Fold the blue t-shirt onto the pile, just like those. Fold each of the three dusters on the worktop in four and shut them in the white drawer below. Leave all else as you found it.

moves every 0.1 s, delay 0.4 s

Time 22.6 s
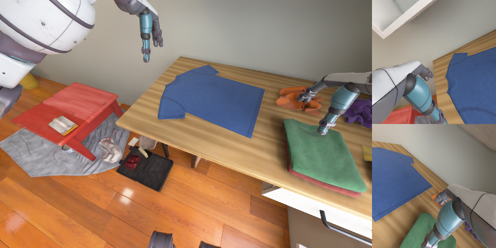C552 R604573319501600500519500598119t521486652i530630654m506630655e651473201 L469550383500600500481500402119t522514652i530370654m506370654e370549316 E510552

hold
E491499
E467496
E433491
E400486
E375483
E366482
E372483
E394486
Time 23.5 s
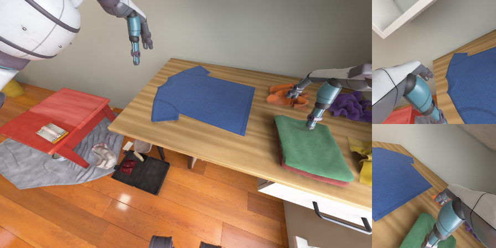C551 R594573330501600500509500600119t521486652i530630654m506630655e653473217 L453551378500600500492500400119t522514652i530370654m506370654e362549302 E504551

E429490
hold
hold
hold
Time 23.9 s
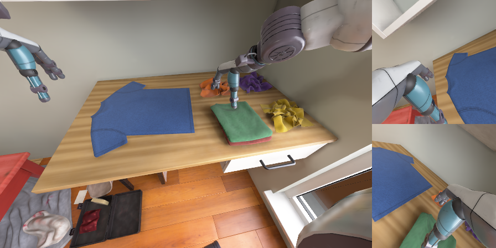C547 R532574363501600501458500591119t521486652i530630654m506630655e640474295 L385552334500600500543500410119t522514652i530370654m506370654e345550222 E474547

hold
hold
hold
hold
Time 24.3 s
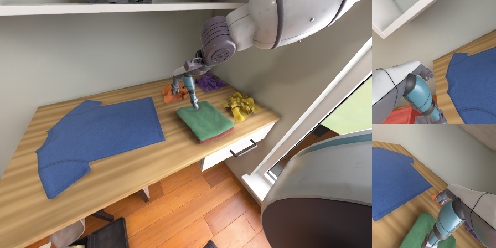C545 R499575367501600501437500578119t521486652i530630654m506630655e620475326 L364553303500600500564500423119t522514652i530370654m506370654e352551185 E460545

E508500
E525500
E551500
E580500
E608500
E633500
E653500
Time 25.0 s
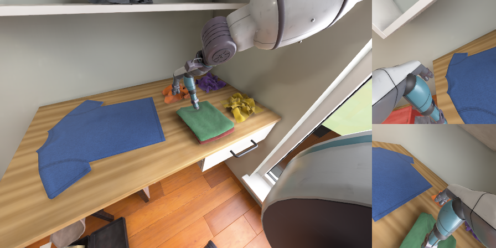C545 R502575367501600501439500579119t521486652i530630654m506630655e622475324 L365553306500600500562500421119t522514652i530370654m506370654e351551188 E462545

E667500
E675500
E677500
E672500
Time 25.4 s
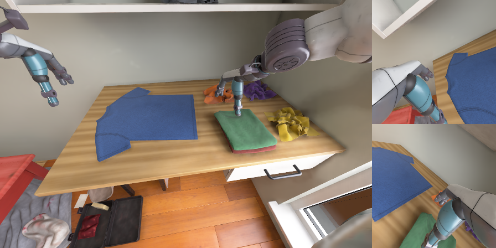C545 R554575355501600500474500597119t521486652i530630654m506630655e649475270 L405553352500600500527500404119t522514652i530370654m506370654e346551248 E484545

E662500
E645500
E623500
E596500
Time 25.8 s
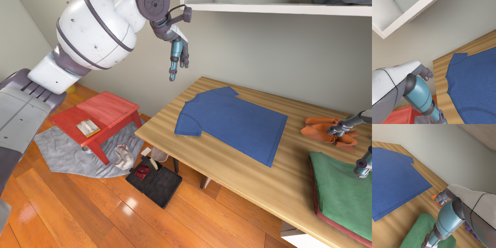C545 R623575289501600500543500590119t521486652i530630654m506630655e638475162 L508553384500600500457500410119t522514652i530370654m506370654e395551344 E525545

E566500
hold
hold
hold
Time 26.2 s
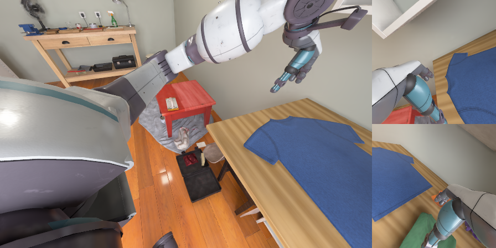C545 R633575203501600499589500546119t521486652i530630654m506630655e569475093 L598553348500600500412500453119t522514652i530370654m506370654e485551384 E562545

hold
hold
hold
hold
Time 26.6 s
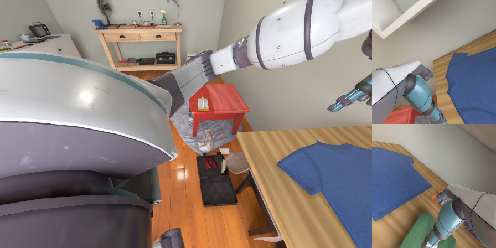C545 R624575174500600499597500525119t521486652i530630654m506630655e537475081 L622553323500600500403500474119t522514652i530370654m506370654e519551383 E575545

hold
B498504496
B496509491
B494515486
B493521482
B491526477
B489530472
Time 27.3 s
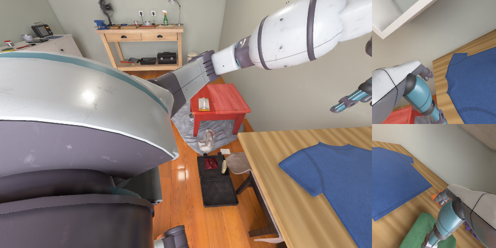C545 R623575173500600499597500525119t521486652i530630654m506630655e537475081 L622553323500600500403500475119t522514652i530370654m506370654e519551383 E575545

B488532469
B487535467
B486537466
B486539465
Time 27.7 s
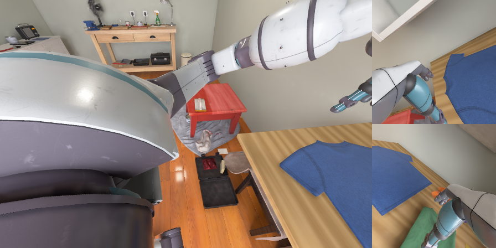C545 R623575173500600499597500525119t521486652i530630654m506630655e538475080 L623553323500600500403500475119t522514652i530370654m506370654e519551383 E575545

B486539464
B487538465
B487536466
B488534468
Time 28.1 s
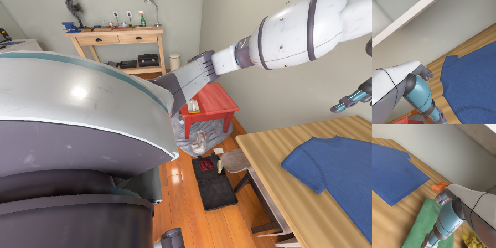C545 R623575173500600499597500525119t521486652i530630654m506630655e539475080 L623553323500600500403500475119t522514652i530370654m506370654e519551382 E575545

B488531471
B490527475
B492523479
B494518484
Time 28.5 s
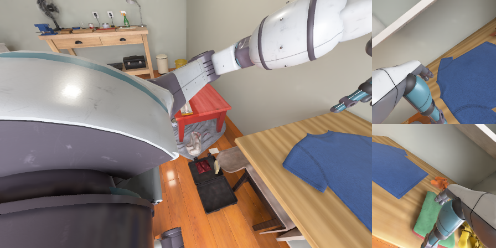C545 R623575173500600499597500525119t521486652i530630654m506630655e539475080 L623553323500600500403500475119t522514652i530370654m506370654e519551382 E575545

B495512489
B497506494
hold
hold
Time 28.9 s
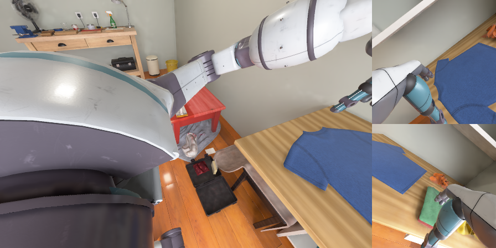C545 R624575173501600499597500525119t521486652i530630654m506630655e538475080 L623552323500600500403500475119t522514652i530370654m506370654e520551383 E575545

hold
hold
hold
hold
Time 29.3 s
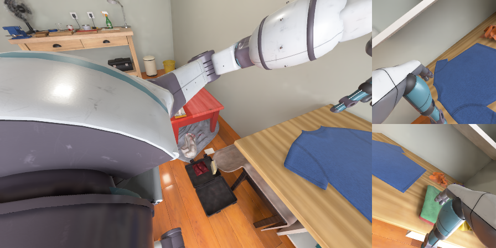C545 R624575173501600499597500525119t521486652i530630654m506630655e536475080 L623553323500600500403500475119t522514652i530370654m506370654e520551383 E575545

hold
hold
E493500
E473501
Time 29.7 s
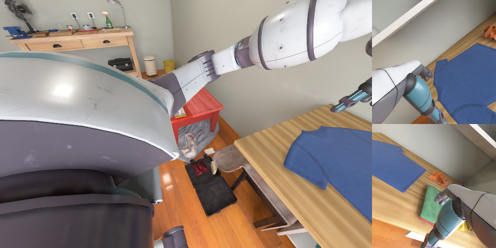C545 R623575173500600499597500525119t521486652i530630654m506630655e536475080 L623553323500600500403500475119t522514652i530370654m506370654e520551383 E575545

E443501
E410502
E380502
E357502
E344502
E343502
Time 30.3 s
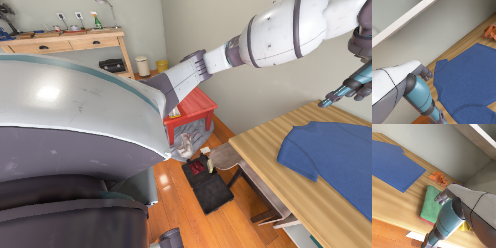C545 R628575184500600499594500533119t521486652i530630654m506630655e549475084 L614553333500600500406500466119t522514652i530370654m506370654e507551384 E570545

E353502
E373502
E402501
E438501
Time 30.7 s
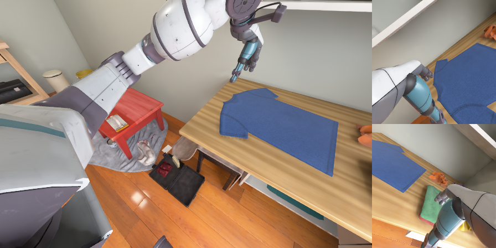C546 R633575257501600500564500577119t521486652i530630654m506630655e617475131 L544552378500600500437500422119t522514652i530370654m506370654e426551366 E539546

hold
hold
hold
hold
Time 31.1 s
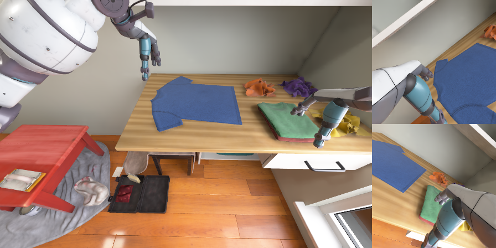C546 R597575325501600500512500599119t521486652i530630654m506630655e652475210 L458552379500600500489500401119t522514652i530370654m506370654e364551305 E506546

hold
hold
hold
hold
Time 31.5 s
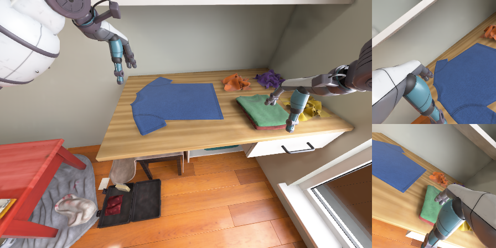C546 R586575336501600500501500600119t521486652i530630654m506630655e654475227 L442552373500600500500500400119t522514652i530370654m506370654e357551290 E500546

R502499500
R504499501501501500500
R507498502501502500500
R509497502501502501500e505508494
R511496503501503501500e507511492
R513497503502503501500e508513491
R515497504502504501500e508513490
R517496504502504501500e509515489
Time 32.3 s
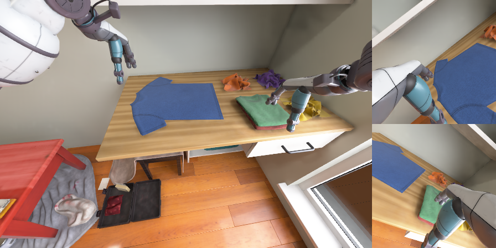C546 R588574336501600501503499600119t521486652i530630654m506630655e654475226 L442552373500600500500500400119t522514652i530370654m506370654e357551290 E500546

R518496504502505501500e511518488
R519496504502505501500e511520488
R520498504502505502500e511522488
R521499504502505502500e511525488
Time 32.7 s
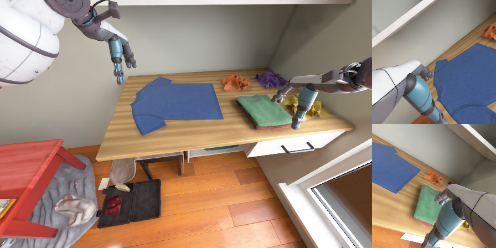C546 R593573337499600503507497600119t521486652i530630654m506630655e657480222 L442552373500600500500500400119t522514652i530370654m506370654e357551290 E500546

R520499505502505502500e512528489
R520500505502506502500e511530491
R519502506502506503500e511531492
R518503506502505503500e510534494
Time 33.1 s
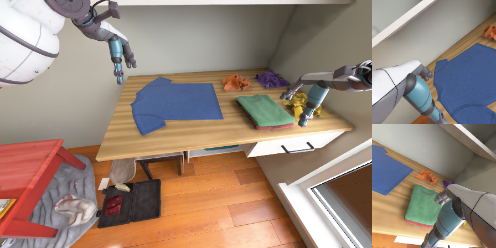C546 R601571339497600506514494599119t521486652i530630654m506630655e662489217 L442552373500600500500500400119t522514652i530370654m506370654e357551290 E500546

R516504507502505503500e510537495
R513506508501505503500e509538499
R510508509501504503500e507539503
R508508510500503503500e506540506
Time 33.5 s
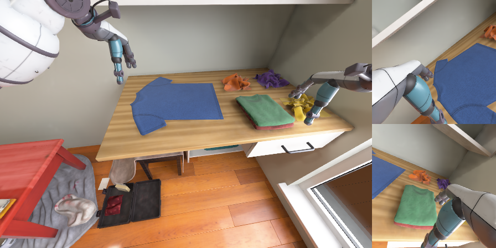C546 R609571341494599510522492597119t521486652i530630654m506630655e667501213 L442552373500600500500500400119t522514652i530370654m506370654e357551290 E500546

R504509512500503503500e505543510
R500509514500502504500e503542514
R497510515500501504500
R493509517500501503500e500539520
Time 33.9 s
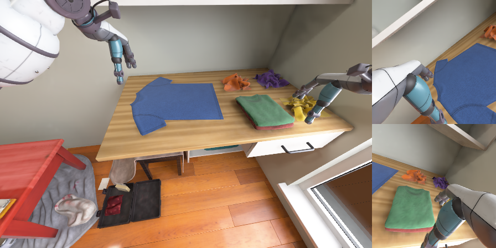C546 R615573345489599512529491595119t521486652i530630654m506630655e670517212 L442552373500600500500500400119t522514652i530370654m506370654e357551290 E500546

R489509518500500502500e497539524
R483506521500499503500e495537529
R480507521499499502500e493534532
R478504522499498502500e491529534
